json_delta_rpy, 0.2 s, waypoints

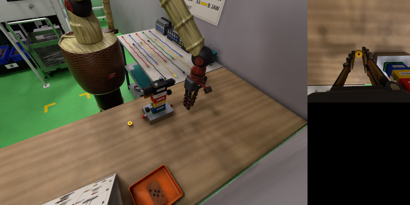R 712 170 86, 1 0 -100, -26 -97 0, 23. Base. Camera 937 -314 650, -48 46 -74, 69 72 0

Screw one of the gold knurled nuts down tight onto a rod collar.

{"arm": {"position": {"x": -14.5, "y": 1.0, "z": 54.3}, "rotation": {"roll": 0.4, "pitch": 0.3, "yaw": 0.8}, "grip": 0.11}}
